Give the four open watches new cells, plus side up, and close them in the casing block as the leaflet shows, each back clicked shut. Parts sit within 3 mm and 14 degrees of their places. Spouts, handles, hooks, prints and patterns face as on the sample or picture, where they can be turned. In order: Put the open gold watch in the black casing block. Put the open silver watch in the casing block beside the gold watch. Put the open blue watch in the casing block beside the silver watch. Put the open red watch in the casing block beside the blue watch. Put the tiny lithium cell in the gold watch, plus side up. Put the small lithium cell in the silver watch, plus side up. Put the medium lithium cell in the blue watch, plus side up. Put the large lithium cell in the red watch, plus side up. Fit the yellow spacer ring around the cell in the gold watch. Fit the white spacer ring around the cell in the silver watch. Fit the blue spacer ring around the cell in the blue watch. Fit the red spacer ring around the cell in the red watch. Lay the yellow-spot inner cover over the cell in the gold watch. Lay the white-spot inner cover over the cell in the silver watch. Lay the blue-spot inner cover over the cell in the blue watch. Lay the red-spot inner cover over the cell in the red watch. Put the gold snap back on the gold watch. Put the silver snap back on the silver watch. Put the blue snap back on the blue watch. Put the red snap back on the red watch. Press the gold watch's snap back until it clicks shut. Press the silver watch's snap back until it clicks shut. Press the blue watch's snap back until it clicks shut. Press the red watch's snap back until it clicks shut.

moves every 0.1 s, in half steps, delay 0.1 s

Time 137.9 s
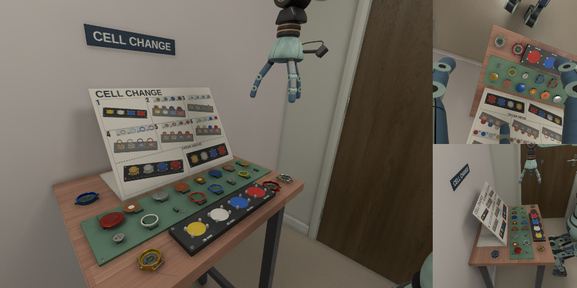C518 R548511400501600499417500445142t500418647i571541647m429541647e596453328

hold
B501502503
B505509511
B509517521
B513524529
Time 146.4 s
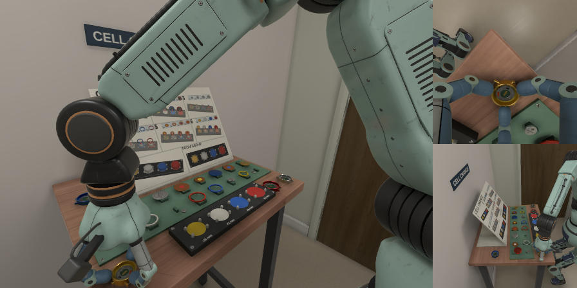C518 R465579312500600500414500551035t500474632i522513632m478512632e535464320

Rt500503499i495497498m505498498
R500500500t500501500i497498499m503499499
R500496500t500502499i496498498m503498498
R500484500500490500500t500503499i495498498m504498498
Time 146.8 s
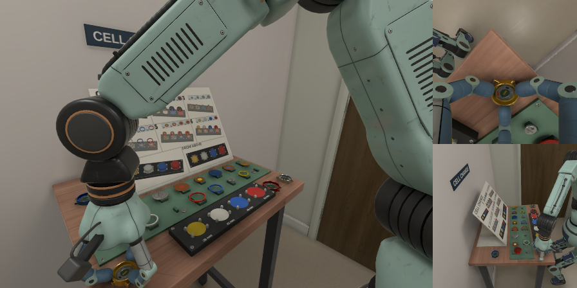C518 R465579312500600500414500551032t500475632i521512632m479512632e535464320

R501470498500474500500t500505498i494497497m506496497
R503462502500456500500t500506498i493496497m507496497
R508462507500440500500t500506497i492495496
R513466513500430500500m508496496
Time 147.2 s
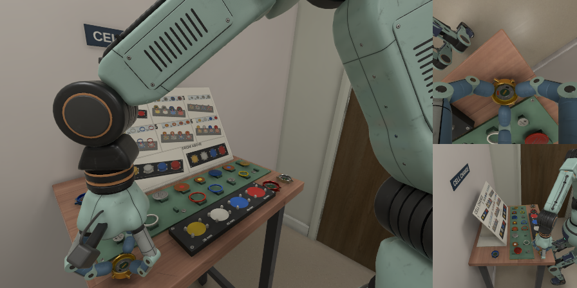C518 R466573312500600500406500534032t500476632i521512632m479512632e538463320

R519474518500428500500
R525480521501426498500
R527488525503426499500
R529492526502426501500
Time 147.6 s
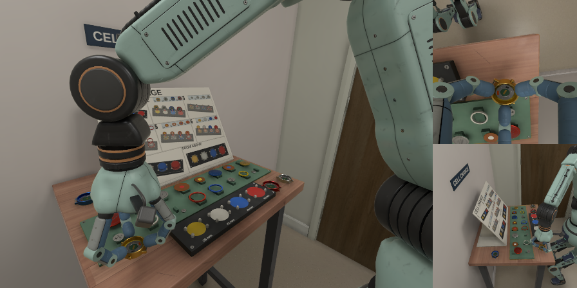C518 R470567316500600500402500481032t500476632i521512632m479512632e544460321

R530496527500426500500
R530498527501426498500
R529498526501426498500
R529498526500426500500
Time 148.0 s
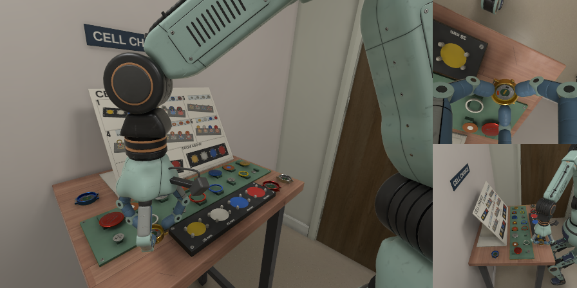C518 R476566322500600500426500432032t500476632i521512632m479512632e550458323

R529498526502428501500
R529498526503426499500
R529498526501428498500
R529500526501426498500
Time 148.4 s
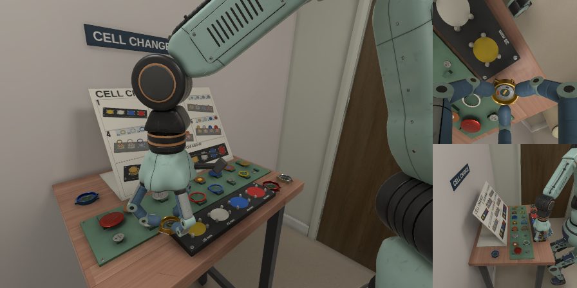C518 R482566327500600500472500404032t500476632i521512632m479512632e556456323

R529504526502426501500
R529508526502426501500
R530512524501426498500
R523518520501428498500
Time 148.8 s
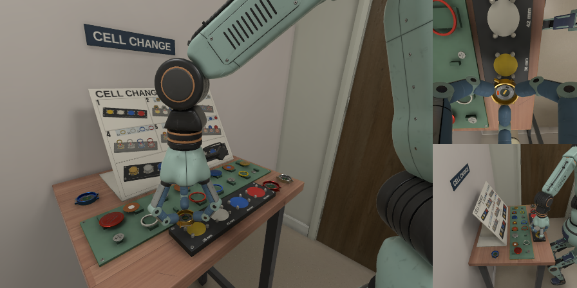C518 R489567333500600500527500404032t500476632i521512632m479512632e560455324

R514524515502434501500
R509522508500450500500
R504510505501476498500
Ri492497497m508495496
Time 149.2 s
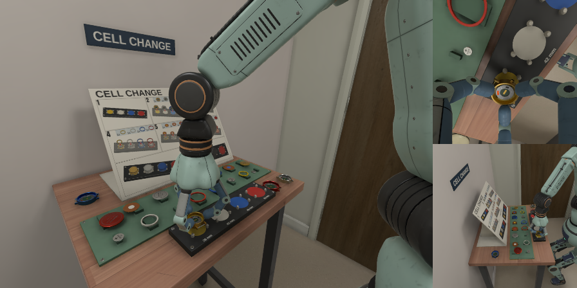C518 R492571336500600500568500427032t500476632i521512632m479512632e560455324

hold
hold
R501508498
R504516498499502502500
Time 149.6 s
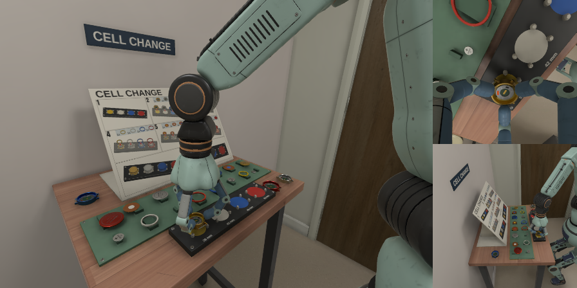C518 R492571337501600500570500429032t500476632i520512633m479512633e560455324

R503516499
R500512500
R498506499
R500502500
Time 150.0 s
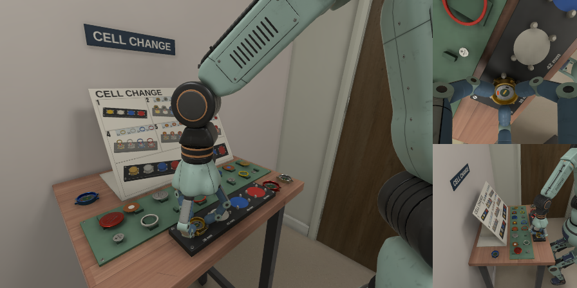C518 R493574337500600500569500428032t500476632i520512633m479512633e559455325

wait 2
Rt500504498i494497497m507496496
Rt500501499i498499499m502499499
Rt500499500i501501500m499501500
Rt500497500i503502500m497502500
Rt500494500i505503500m495503500
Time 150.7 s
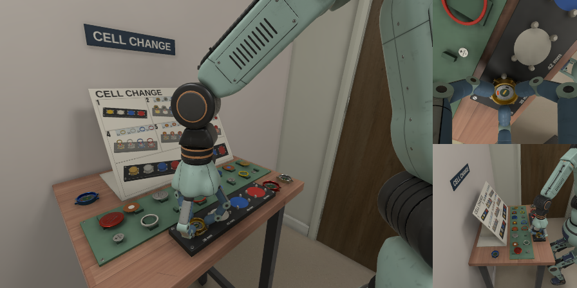C518 R493574337500600500569500428032t500476632i520512633m479512633e558455325

Rt500494500i506503500m495503500
Rm497502500
hold
R500498500
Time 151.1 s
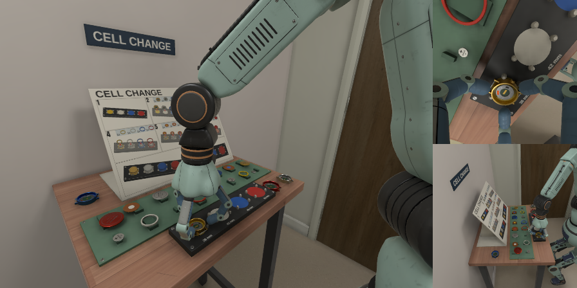C518 R493574337500600500569500428044t500470632i526515633m474515633e558455325

R500486500500504500500
R504472505500510500500
R521464519500526500500
R542464539500542500500
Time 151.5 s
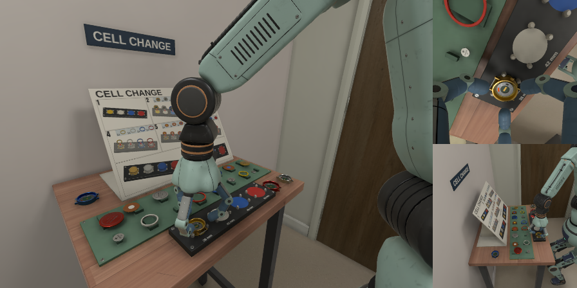C518 R493571337500600500567500426046t500469632i527516633m473515633e561455324

R565476559500558500500
R580488573500568500500
R588494580499572497500
R588496582499574497500
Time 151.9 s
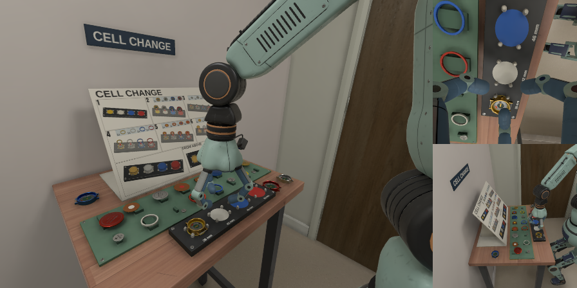C518 R506566349499600500532500405046t500469632i527516633m473515633e572452321

R591496586501576498500
R594496585501574498500
R592494584501574498500
R589494585502574497500
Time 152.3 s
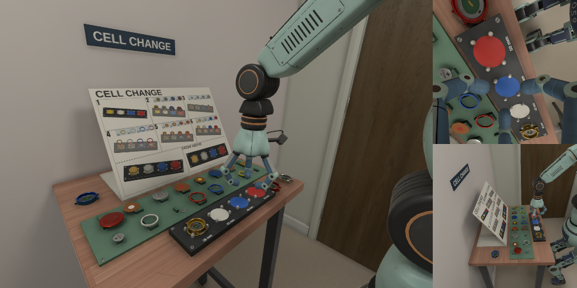C518 R525565366499600499477499403046t500469632i527516633m473515633e575451316

R589496585502574497500
R592498584501576498500
R592500584501574498500
R585508580501570498500
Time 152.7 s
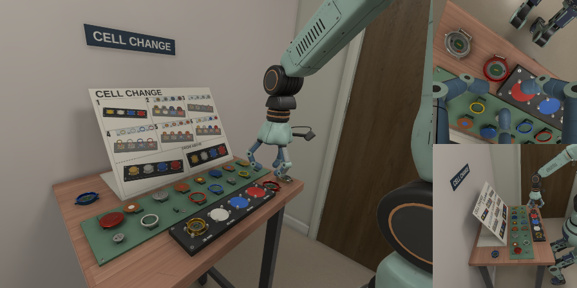C518 R545564384499600499428499430046t500469632i527516633m473515633e571452318

R569530564501566498500
R548552545501556498500
R525552524501540498500
R510542511501526498500
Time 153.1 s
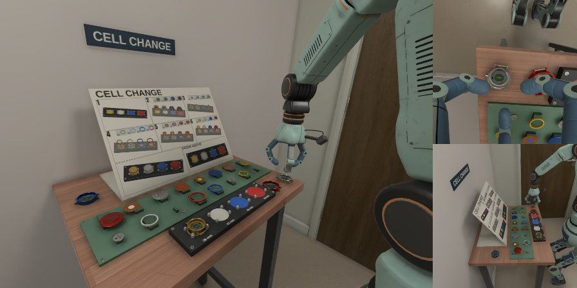C518 R559570398499600499404499471046t500469632i527516633m473515633e568454329

R503522502501514498500
R500508500
hold
hold
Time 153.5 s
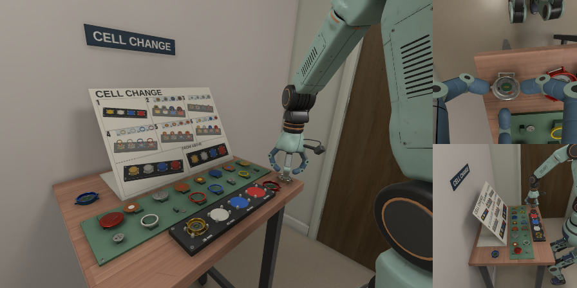C518 R561575399500600500401500484046t500469632i527516633m473515633e567455334

R501508498
R499516497500502500500
R498518499
R500516500
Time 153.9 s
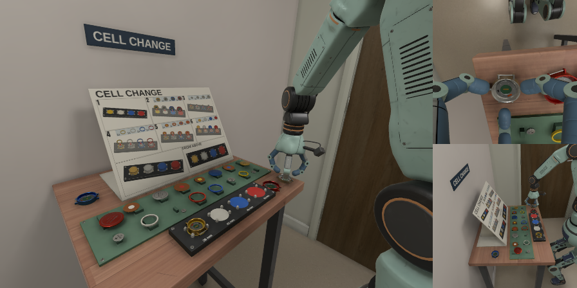C518 R561577399500600500401500484046t500469632i527516633m473515633e567456335

hold
R500502500
hold
hold
Rt500504501i496497500m505498500
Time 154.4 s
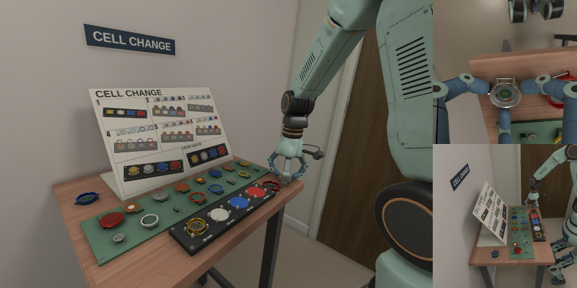C518 R560579399500600500401500484046t500469632i527516633m473515633e567456336

hold
Rt500503500i496497500m505498500
Rt500502500i499500500m500499500
Rt500503499i496498498m503498498
Rt500505497i493497496m506496496
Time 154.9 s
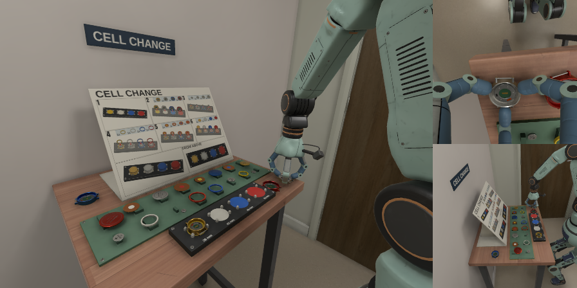C518 R560579399500600500401500484039t500472633i524514633m477514633e567456336

Rt500506497i491495495m509495495
hold
R500498500t500503499i495497498m505498498
R500496500i496498499m504498499
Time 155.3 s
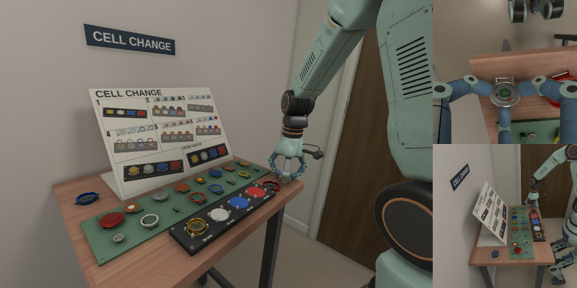C518 R560579399500600500401500484036t500474632i523513632m478512632e567456336

R500482500i496497498m505498498
R498462499t500504498i495497498
R484450484500498500500i494496497m506497497
R461446463500496500500t500505497i493496496
